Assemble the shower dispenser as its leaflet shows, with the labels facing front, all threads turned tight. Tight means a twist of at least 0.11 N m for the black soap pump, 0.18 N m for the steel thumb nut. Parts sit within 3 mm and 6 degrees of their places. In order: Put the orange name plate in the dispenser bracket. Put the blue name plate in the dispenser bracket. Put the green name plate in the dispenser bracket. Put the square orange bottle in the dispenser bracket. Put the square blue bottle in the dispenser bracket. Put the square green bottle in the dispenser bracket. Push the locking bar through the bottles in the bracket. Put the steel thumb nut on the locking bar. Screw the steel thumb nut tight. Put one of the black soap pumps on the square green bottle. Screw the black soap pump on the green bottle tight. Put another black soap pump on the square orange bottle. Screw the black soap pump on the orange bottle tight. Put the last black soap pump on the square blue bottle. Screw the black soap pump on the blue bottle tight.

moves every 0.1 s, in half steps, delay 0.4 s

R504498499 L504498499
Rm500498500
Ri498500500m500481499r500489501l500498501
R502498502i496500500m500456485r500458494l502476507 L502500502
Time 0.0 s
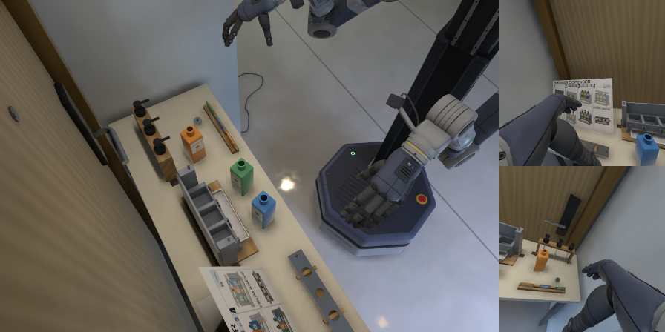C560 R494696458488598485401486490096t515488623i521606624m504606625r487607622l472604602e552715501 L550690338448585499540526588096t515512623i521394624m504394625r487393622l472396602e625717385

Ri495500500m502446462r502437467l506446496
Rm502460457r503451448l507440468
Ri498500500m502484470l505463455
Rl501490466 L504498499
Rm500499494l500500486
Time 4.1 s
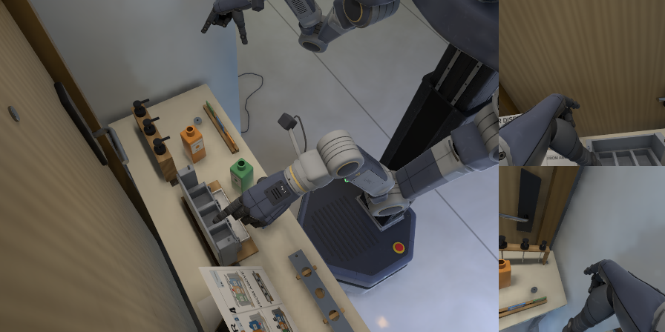C560 R477696465484598490404486523072t515488623i515606624m506544575r490540566l479539560e546715486 L489690333451585516567526569072t515512623i515394624m506457575r490460566l478461560e576717352

R499562453489472498500t500513500i500486500 L568518460482528500500t500488501i500511501
R500568449487470496500t500513500i500487500 L571520459478530502500i500512501
R501570443487468494500t500514500i500487500e533526438 L575520457478532504500t500487500i500513500
R502570440489466494500t500512500i500487500e526520444 L577520456479532506500t500488500i500513500
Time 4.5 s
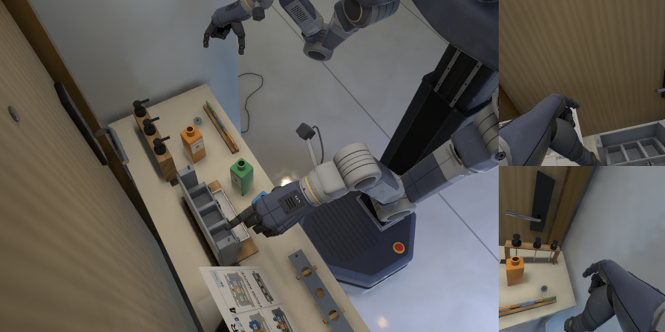C560 R476703458487598484402489513055t515499624i515594625m506544575r490540566l479539560e550719481 L497691327453587515574530560071t515512623i515395624m506457575r490460566l478461560e581720350

R504568440491466494500t500510500i500488500 L577520456479532506500t500487500i500513500
R506568440490468492500t500508500i500489500 L575518457479532508500t500487500i500511500
R507564442488468492500t500509500i500496500 L573516457482530510500t500490500i500509500m500500499r500500499l501500499
R507558444490470492500t500508500i500495500 L571514459482530510500t500499500i500502500r500501500
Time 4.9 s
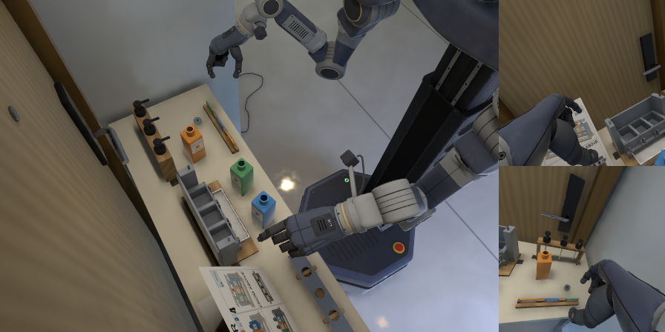C560 R476719446495596473401493491029t515516624i515577625m506544575r490540566l479539560e558726468 L513696318453588511584540537048t515497624i515411625m506457575r490460566l478461560e592725346

R508552447493474493500t500504500 L566512464484528511500t500498500i500501500r500501500
R507546452495478493500t500502499i500497499 L561510468486524511500t501490498i501512498m500500499r500500499l500500499
R508540458495482495500t501514496i502486496m500500498r500501498l500500498 L552508473489522508500t500498500i499500500m500500501r500499500l500500501
R507534464497488496500t500505499i500495499m500500499r500501500l500500499 L544506477491518508500m500500501l500500501
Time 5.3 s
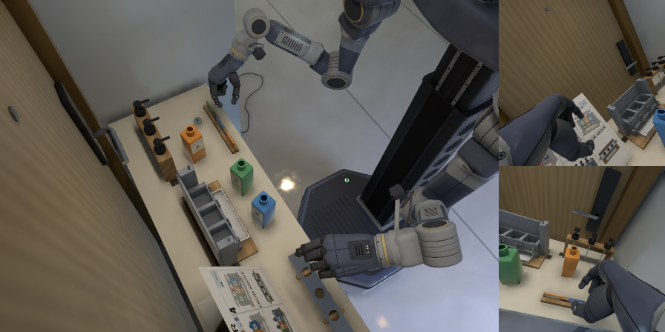C560 R477733433509594466406497467013t515527625i516566625m506544574r490540566l479539560e562728461 L529700308450586509586549510027t515483624i515425625m506457574r490460566l479461560e601727346

R506528470498494498500t501513496i502488496m500500498r500501498l500501498 L537508480495512505500i499494501
R506522478t499493502i498507502m500500501r500500501l501500501 L531508484496508503500
R504512489 L518504490
Rl500500501
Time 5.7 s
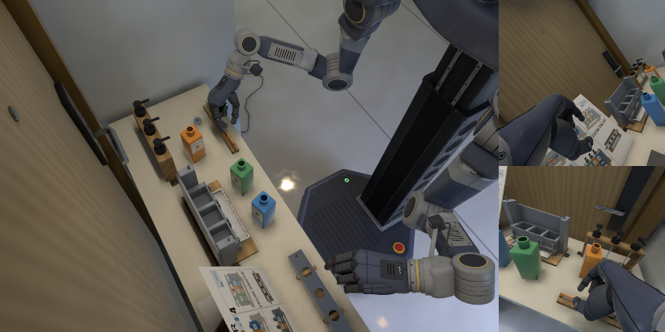C560 R479743422519592465412500452000t516537623i517556623m506544573r490540565l478539559e561728460 L540702301445583510582556490021t516479624i515428625m506457574r490460566l479461559e603727343

Rt500497501
hold
L502500502
L502500502
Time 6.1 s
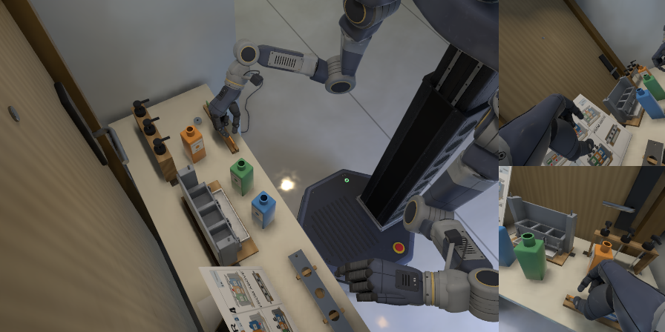C560 R480747418520591464413500451004t515533624i516560625m506544574r490540566l479539559e563729457 L546703298443582511580558485026t515481624i515425625m506457574r490459566l479461560e603727341

hold
hold
L502498502
R502498502
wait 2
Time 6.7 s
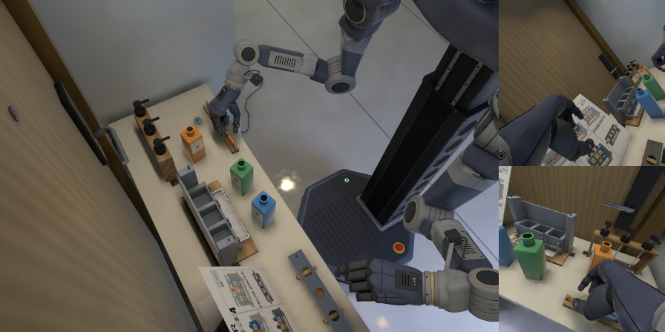C560 R480747418520591464413500451006t515531624i515561625m506544574r490540566l478539559e563729457 L546703298444582511581557485026t515481624i515425625m506457574r490459566l479461560e603727341

hold
R501512504
R499524506
R499528504
R501526504
R502522502
R502518500
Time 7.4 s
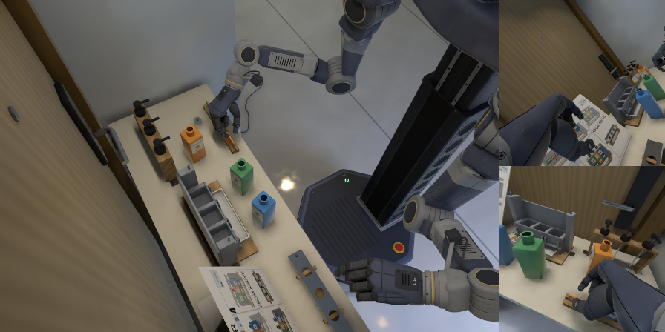C560 R480749419520591464413500451006t515531624i515561625m506544574r490540566l478539559e563729457 L546703298444582511580557485026t515481624i515425625m506457574r490459566l479461560e603727341

hold
R500502502
Rt500505500i500497501
Rt500506500
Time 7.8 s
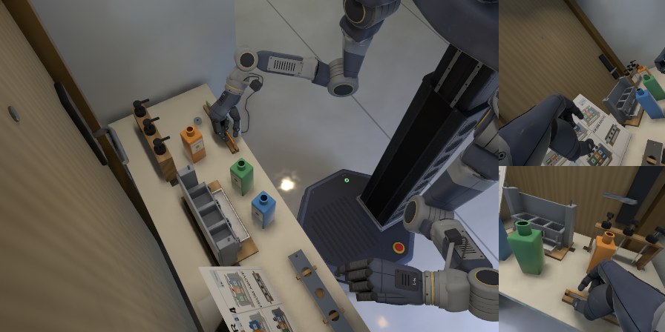C560 R479754419520591464413500451006t515531624i515561625m506544574r490540566l478539559e565729455 L546703298444582511581557485026t515481624i515425625m506457574r490459566l479461560e603727341

Rt500506500i501495500
Rt500505500i501493500
Rt500505500i501493500
Rt500505500i501494499
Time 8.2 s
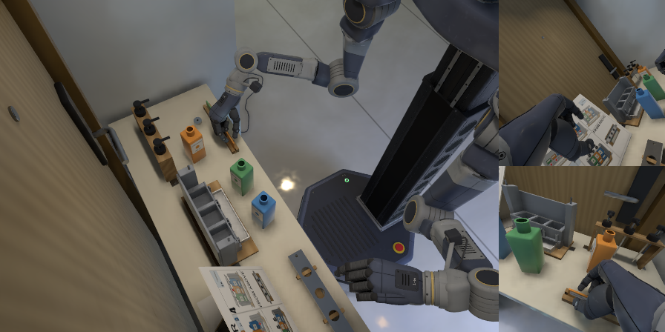C560 R479755419520591464413500451004t515534625i515560626m506544574r490540566l478539559e565729454 L546703298444582511580557485026t515481624i515425625m506457574r490459566l479461560e603727341

Rt500505498i501493498
Rt501513495i502486495m500500497r500500498l501500498
Rt502520491i504479490r500500497
Rt502521491i504478490m500500497l501500497
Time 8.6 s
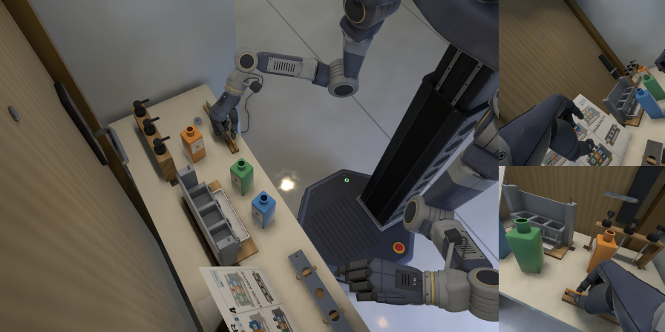C560 R479755419520591464413500451000t515539625i516555626m506544574r490540566l478539559e565729454 L546703298444582511580557485026t515481624i515425625m506457574r490459566l479461560e603727341

Rm500500497r500500497
Rm500500497r500500497l500500498
Rm500500497r500500497l500500498
Rm500500497r500500497l500501498
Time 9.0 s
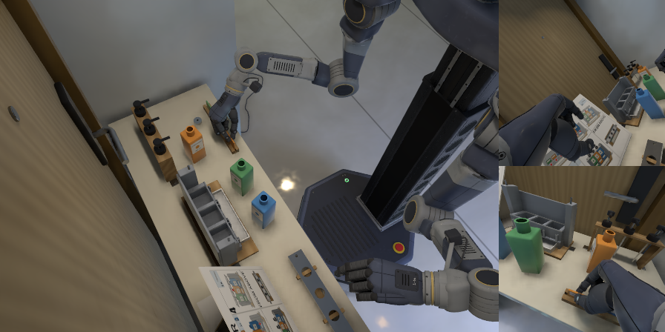C560 R479755419520591464413500451000t515540624i516553626m506544571r490540564l479539557e565729454 L546703298444582511581557485026t515481624i515425625m506457574r490459566l479461560e603727341

hold
R502496502t503520491m500500497r500501497l500501498
R502482502
R501466496m500500497l500501498
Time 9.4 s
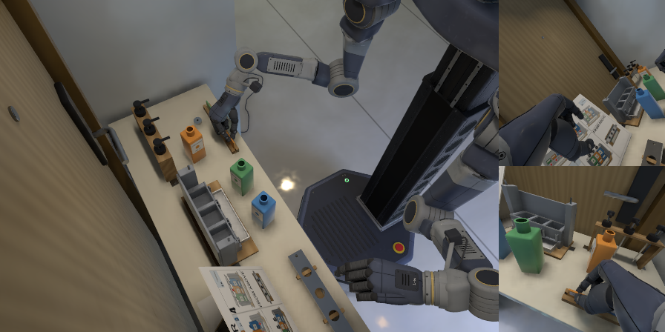C560 R479755419520591464413500451000t515541624i517553626m506544567r491540560l479540554e565729454 L546703298444582511581557485026t515481624i515425625m506457574r490459566l479461560e603727341

R493462477m500501498r499501499
R484464452500500502500e468492535
R480466431503502504500e460490532
R481470416503504505500r500501499e454490523 L502500502
R483472405502504508500e448490514
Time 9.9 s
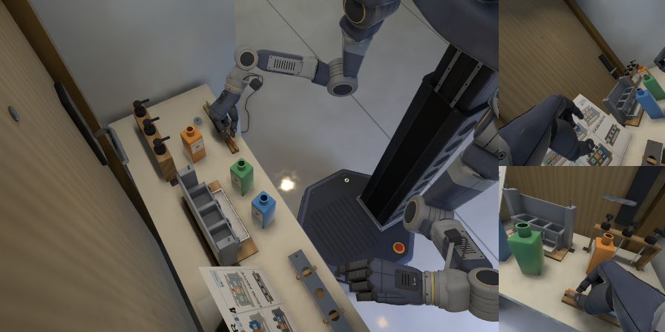C560 R479752419520591464413500451000t515541624i517553626m506544564r491541557l479541552e564729455 L546703298444582511580557485026t515481624i515425625m506457574r490459566l479461560e603727341

R489470402502504508500e442488507
R494472399502504508500e438486498
R499474400502504508500e437484490
R505476403502504508500e439482481
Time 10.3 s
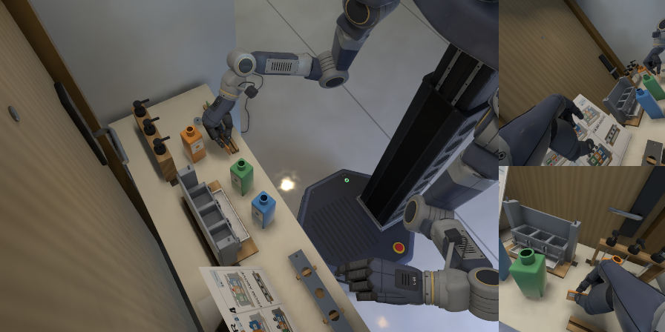C560 R475744405517592466412499452000t515541624i517553626m506545563r490542557l478541551e555727462 L546703299444582511581557485026t515481624i515425625m506457574r490459566l479461560e603727341

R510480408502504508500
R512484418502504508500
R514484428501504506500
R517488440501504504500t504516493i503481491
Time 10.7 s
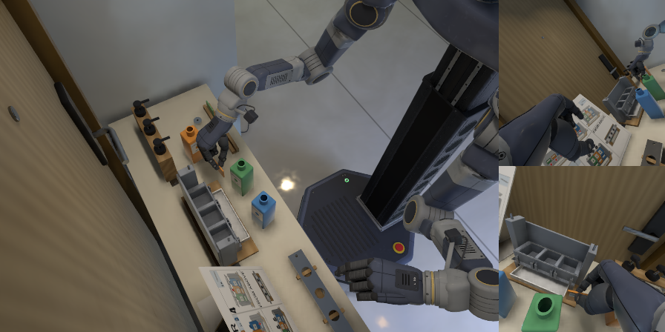C560 R472739383512594467411495454000t515541624i517553626m506545563r490542556l478541551e542724462 L546703299444582511581557485026t515481624i515425625m506457574r490459566l479461560e603727341

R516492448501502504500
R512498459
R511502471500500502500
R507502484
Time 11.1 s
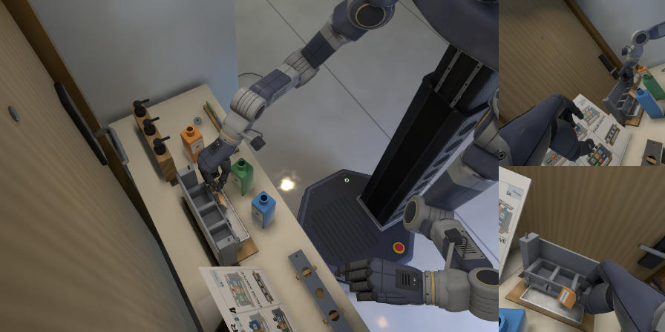C560 R474735365506595469410492457000t513544623i518550625m506545563r490542556l478541551e531720455 L546703298444582511581557485026t515481624i515425625m506457574r490459566l479461560e603727341

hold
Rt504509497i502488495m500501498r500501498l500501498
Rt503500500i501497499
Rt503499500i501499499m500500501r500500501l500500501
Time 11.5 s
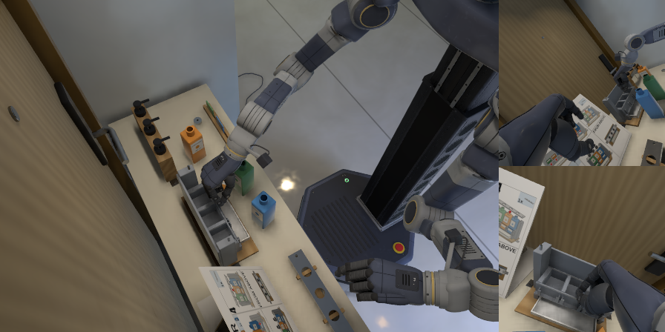C560 R477735355504595470410490457000t512544623i517551625m506545563r490542556l478541551e527718450 L546703298444582511580557485026t515481624i515425625m506457574r490459566l479461560e603727341

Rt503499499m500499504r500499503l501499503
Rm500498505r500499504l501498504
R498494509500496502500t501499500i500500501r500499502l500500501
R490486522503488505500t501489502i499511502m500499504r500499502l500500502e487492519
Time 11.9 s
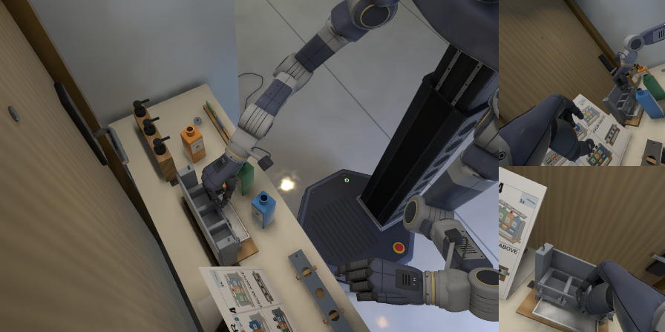C560 R477735354504595469410490457000t512543623i517551625m506546562r490543555l478542550e527718449 L546703299444582511580557485026t515481624i515425625m506457574r490459566l479461560e603727341

R483482538508478509500t501478502i498523501m500500506r500497504l501497503
R478484553508470511500t500475501i498522499m500500506r500499506l501498506
R478490565509464513500t500483500i498519498m500500505r500500505
R482498573509460516500i499510499r500501503
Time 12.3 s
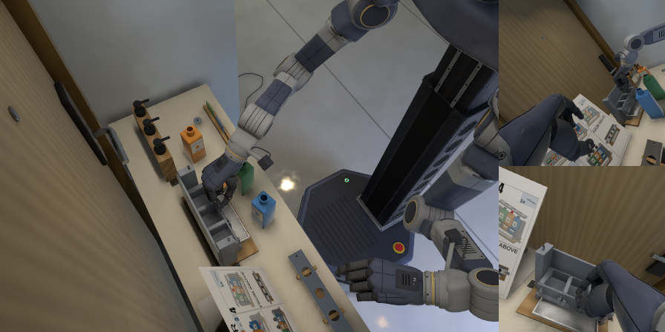C560 R477734355504595470411490456000t513540622i518552625m506544566r490542558l478541553e527718450 L546703298444582511580557485026t515481624i515425625m506457574r490459566l479461560e603727341

R488506574507460517500t501498500r500500502l500500501
R497516568505462515500e524500550
R503522556505466515500
R507524546505472513500t500501500i500499499
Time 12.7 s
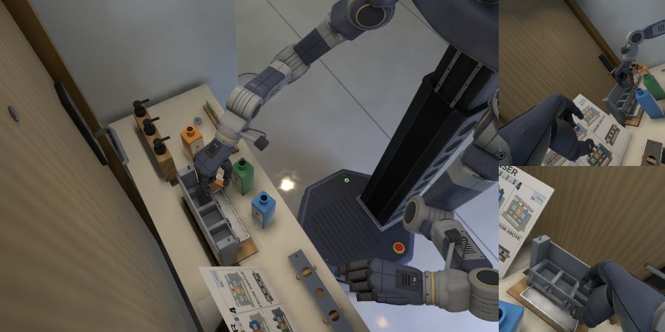C560 R473732364502597475420487441026t514518625i516574626m506544572r490540563l479539558e525716458 L546703298444582511580557485026t515481624i515425625m506457574r490459566l479461560e603727341

R509524535502476510500
R511524524502482508500
R509520516501488506500
hold
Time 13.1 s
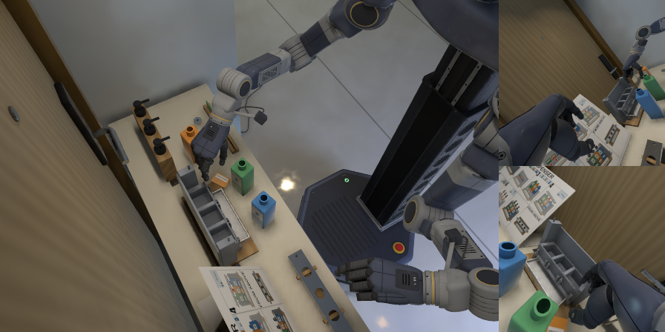C560 R471735380496598481445482419033t515513624i515580626m506543574r490540566l479539559e531717469 L546703299444582511580557485026t515481624i515425625m506457574r490459566l479461560e603727341

hold
hold
hold
Rt500499500i500501500
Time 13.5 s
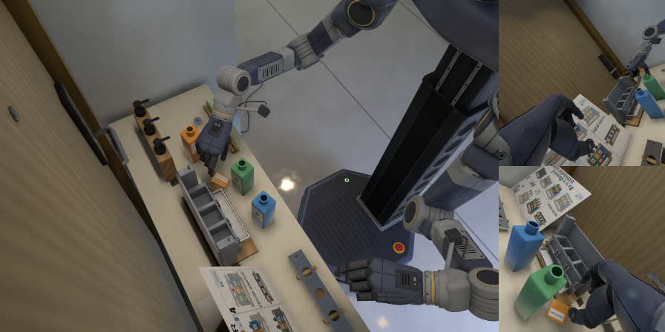C560 R472740386492598481458480412032t515514624i515579625m506543574r490540566l479539559e537719472 L546703299444582511581557485026t515481624i515425625m506457574r490459566l479461560e603727341

Rt500495501i500507501
Rt500485501i500516501
Rt500479499i500521499
Rt500480498i500518498
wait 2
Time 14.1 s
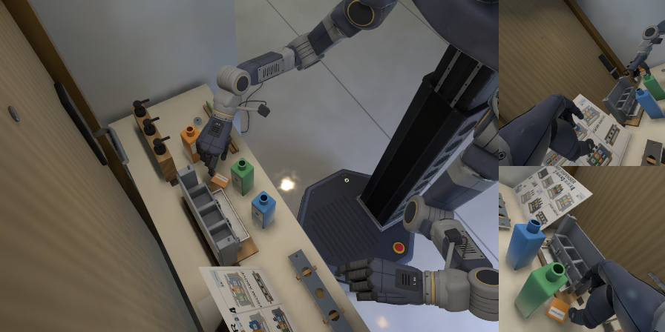C560 R472740386492598481458480411035t515513625i515581625m506543574r490540566l479539559e537719472 L546703299444582511580557485026t515481624i515425625m506457574r490459566l479461560e603727341

hold
hold
hold
hold
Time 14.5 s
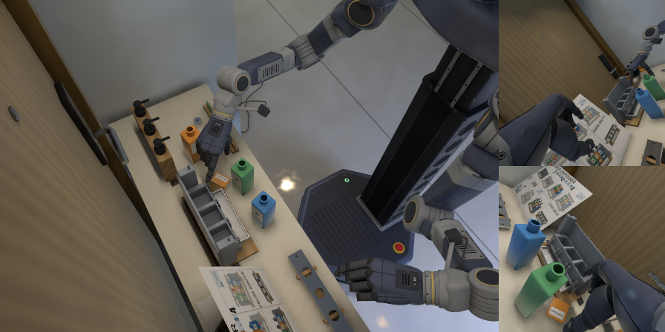C560 R472740386492598481458480411070t515489623i515604624m506543574r490540566l479539559e537719472 L546703299444582511581557485026t515481624i515425625m506457574r490459566l479461560e603727341

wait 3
R502504502t500513501i500492501
R502508502t500516500i500488501
R502512502t500514497i500489500
R502514502t500510492i500495498
R500516502t501511485i500492488
R500518500502498502500t501509490i500490488
R502522500t500504501i501494496m500500499r500500499
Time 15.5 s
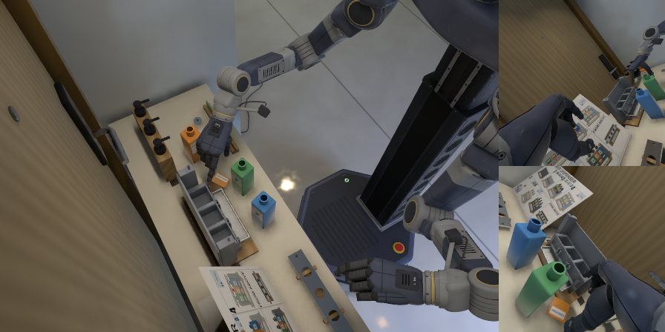C560 R472741386492598481458480411055t515499624i515595627m506543574r490540566l479539559e538719472 L546703299444582511581557485026t515481624i515425625m506457574r490459566l479461560e603727341

R502524502t499500498i500500496m500500501r499500500
R502526502t499502496i500499499m500501500
R502526502t500508494i500493497m500500498r500501498l500501498
R502526502t500499498i500499495m500500499r501500500l500500501
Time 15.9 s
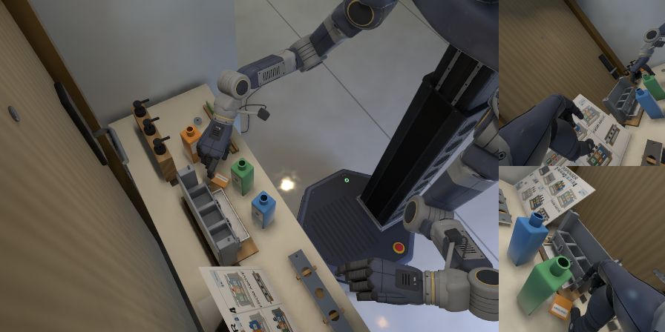C560 R472745386492598482459480411034t516514611i515582616m506543574r490540566l479539559e539720471 L546703299444582511580557485026t515481624i515425625m506457574r490459566l479461560e603727341

R502524500t500500502i500499499l501500500
R502522500t500495500i500503497m500500502r500500501l500500501
R502522502m500500501e502500502
R500520502
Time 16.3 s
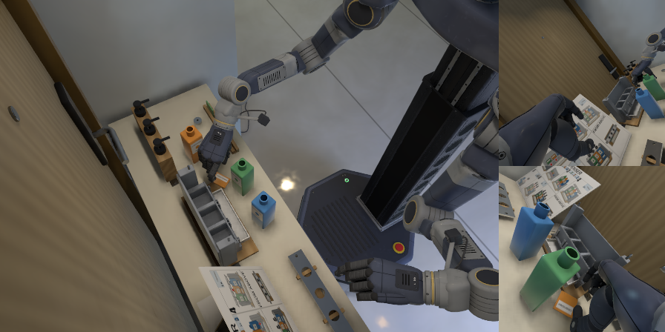C560 R472751386492598482459481411029t515517609i515578614m506544574r490540565l479539559e541721470 L546703299444582511580557485026t515481624i515425625m506457574r490459566l479461560e603727341

R500516502
R502514500
R502512502
R502512502
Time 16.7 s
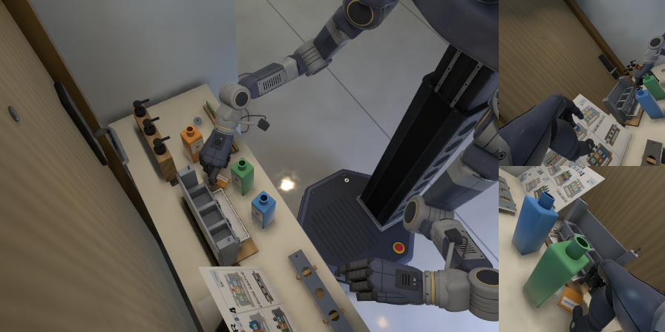C560 R473756386492598482459481411031t515515609i515579610m506544574r490540566l479539559e543722469 L546703299444582511581557485026t515481624i515425625m506457574r490459566l479461560e603727341

R502508502
R502504500
hold
hold
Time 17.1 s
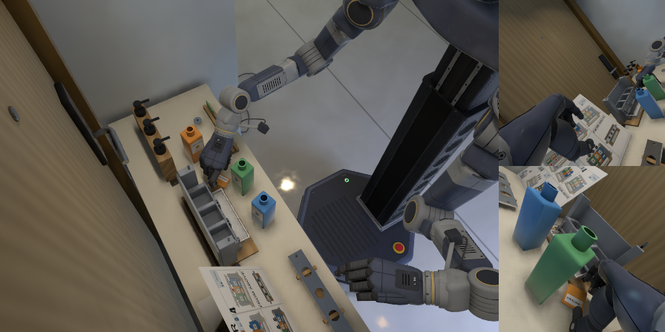C560 R472760386492598482459480411032t515514608i515579609m506544574r490540566l478539559e544722469 L546703299444582511580557485026t515481624i515425625m506457574r490459566l479461560e603727341

hold
R500502502502500500500
R500508500
R502512500504500499500
